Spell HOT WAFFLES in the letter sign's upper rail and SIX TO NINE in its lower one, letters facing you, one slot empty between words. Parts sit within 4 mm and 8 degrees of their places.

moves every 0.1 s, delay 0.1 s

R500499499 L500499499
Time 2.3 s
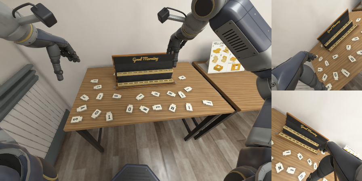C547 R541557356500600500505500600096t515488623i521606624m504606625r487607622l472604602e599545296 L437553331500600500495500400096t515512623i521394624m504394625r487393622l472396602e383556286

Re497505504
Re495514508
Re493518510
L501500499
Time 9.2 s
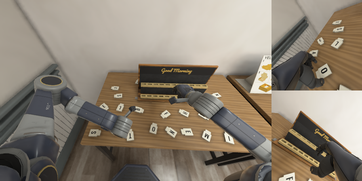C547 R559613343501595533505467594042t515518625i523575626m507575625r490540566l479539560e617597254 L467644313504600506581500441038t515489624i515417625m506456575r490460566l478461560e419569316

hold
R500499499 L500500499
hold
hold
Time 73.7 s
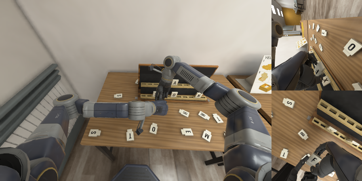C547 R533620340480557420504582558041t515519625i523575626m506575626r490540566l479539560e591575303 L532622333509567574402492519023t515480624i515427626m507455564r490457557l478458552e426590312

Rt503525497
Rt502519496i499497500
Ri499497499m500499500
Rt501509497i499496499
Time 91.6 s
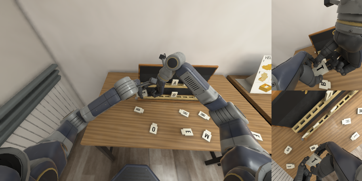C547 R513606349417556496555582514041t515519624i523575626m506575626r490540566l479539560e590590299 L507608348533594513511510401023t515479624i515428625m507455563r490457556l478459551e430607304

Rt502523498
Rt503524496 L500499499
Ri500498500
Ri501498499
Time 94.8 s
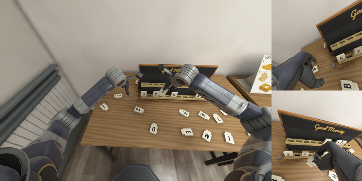C547 R548613359480597512540497592004t517552619i520570626m503570625r490540566l479539560e612581281 L482620366512599502510501401038t515490624i515417625m506456574r490460566l478461560e418605301

R522508505518480482500e518502469 L465535526500499503500
R518508506515484486500e513504474 L468533523500499503500
R514508508511488489500 L474531520
R510508512508492493500 L481528515500500501500
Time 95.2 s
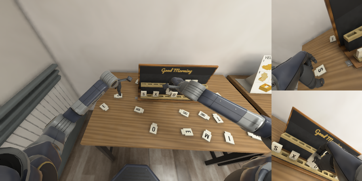C547 R558616363498594533509468594004t517552619i520570626m503570625r490540566l479539560e618582270 L468635378507600501511500401038t515490624i515417625m506456574r490460566l478461560e414609296

R506508514505495496500 L487524509
R503506511 L493515504
R500503506 L497508501e499499499
R499501502
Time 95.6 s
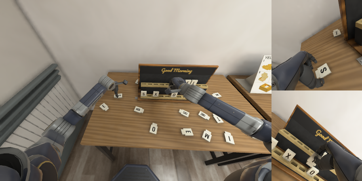C547 R561620369501592538500462592004t517552619i520570626m503570625r490540566l479539560e617584270 L463644382507600500510500401038t515490624i515417625m506456574r490460566l478461560e414610294

hold
R500499499
hold
hold
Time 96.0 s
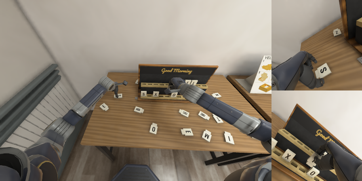C547 R560620369501592538501462592004t517552619i520570626m503570625r490540566l479539560e617584270 L463645382507600501511500401038t515490624i515417625m506456574r490460566l478461560e414610294

hold
R499503500502499499500 L500502499
R499509501502498498500 L500504499
R499517501502499499500 L500507498
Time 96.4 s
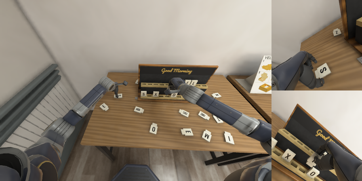C547 R560622370502592540499460592004t517552619i520570626m503570625r490540566l479539560e617586269 L463646382507600501511500401038t515490624i515417625m506456574r490460566l478461560e414611294

R499522500502499499500e495515498 L500509499
R499524499 L499510499
R499522499 L500509499
R500518499 L500508499
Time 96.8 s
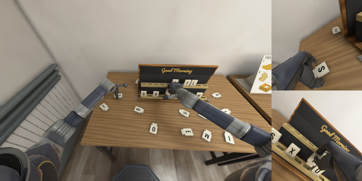C547 R560632370502591541497459591004t517552619i520570626m503570625r490540566l479539560e614593267 L463650382507600501511500401038t515490624i515417625m506456574r490460566l478461560e415612292

R500514499 L500506499
R500512499 L499504499
R499510499 L499502499
R499505499 L500501499
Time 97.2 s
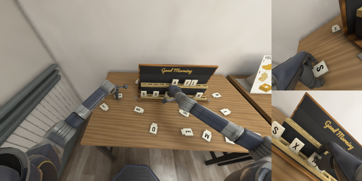C547 R560638370502591541497459591003t517552619i520570626m503570625r490540566l479539560e613597266 L463652382507600501511500401038t515490624i515417625m506456574r490460566l478461560e415613292

R500501499
R500501499
hold
Rt498499501i501498500m501499501 Lt500496500i500504500
Rt499500500i500499500m500499500 Lt500488500i500512500
R500500499t500499500i499500500m500500499
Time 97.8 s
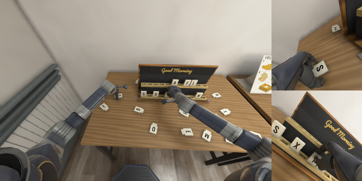C547 R560638370502591542497458591005t517551619i520571626m503571626r490540566l479539560e613598266 L463652382507600501511500401035t515488624i515418625m506456574r490460566l478461560e415613292

R500499500t500499499i499501499m499502499 Lt501495500i501506500l501500499
R500497500t500497500i500502500m500503500 Lt501489498i502511498m500500497r500500497l501500497
R500491499t500496501i500504500m500504500 Lt501484496i502517496
R499485499t499477504i502508499m501509500e504487506 Lm500500497r500500497l501500497
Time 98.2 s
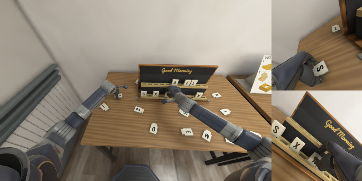C547 R560637370502591541497459591010t517549619i519574626m503574625r490540566l479539560e613597266 L463652382507600501511500401022t515479624i515426625m506456572r490460564l479461558e415613292

R499482499t498475504i503504499m502506500 Lt501484497i502517496m500500497r500500497l501500498
R498483498499500501500t498478503i503499499m503501500 Lm500500497r500500497l500500498
R496486496497502503500i502497500m502496500 Lm500500497r500500497l500500498
R493489495495505505500t500494501m501495500 L500498499m500500497r500500497l500500498
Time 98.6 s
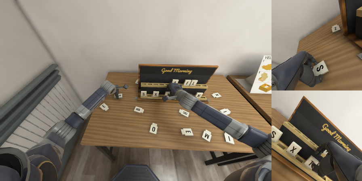C547 R560631370501592540499460592040t515523624i522577625m505579625r490540566l479539560e615591269 L463653382507600501511500401022t515478624i515427625m506456568r490460561l479461555e415613292

R488491492491509509500i501499500 L500491498
R483490488487512513500 L502481496m500500497r500499498l500499498
R478487484483515516500t500499500e491492523 L511470488501500499500
R475485481479517519500e488492526 L524463476502499498500
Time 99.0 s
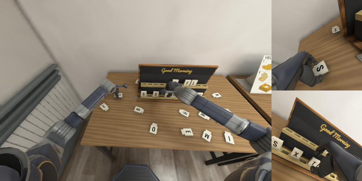C547 R553626365491596525519477595041t515519624i524576625m506575625r490540566l479539560e612589276 L464647380507600501511500401022t515478624i516427625m507456565r490460558l479460552e415612293

R473484479477519521500e485495526 L539460461503498498500m500499498r499499499l500499499e506499505
R472484479477520521500e483498524 L550459450504497496500e513501507
R473485478477520522500e483500521 L554461446506496494500e520503508
R473486478477520522500 L553465446508495493500r500498499l500499499e526504510
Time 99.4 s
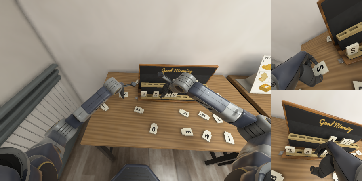C547 R540620356463593500547519586042t515518624i524576625m506575625r490540566l479539560e606588286 L483629363512599508514506401022t515478624i516427625m507455563r490459557l478459551e420613295

R473486479477519521500 L547471451509493492500e529505509
R474487479478518520500 L540478457510492491500e529505507
R477490481481516518500 L531485466510493491500
R480492484485514515500 L522492475509494491500
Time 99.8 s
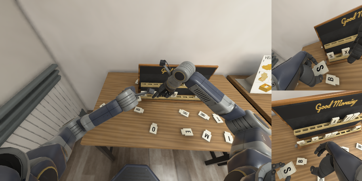C547 R527613346433573486555561558042t515518624i524576625m506575625r490540566l479539560e600592290 L502618343523594524526518405022t515479624i516427625m507455563r490457556l478458551e432615297

R480496487489510510500 L513496484507495493500
R480500490493506507500 L507498491504497496500
R481503492496503504500 L503500496502499498500
R484504494
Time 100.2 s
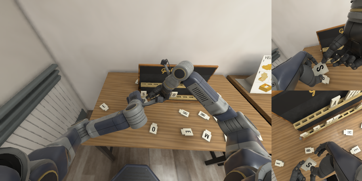C547 R518612341421560486551576540042t515518624i524576625m506575625r490540566l479539560e596596291 L508616338529589534534524409022t515479624i516427625m507455563r490457556l478458551e435618296

R488504495
R492503496 L499499499
R496501498
hold
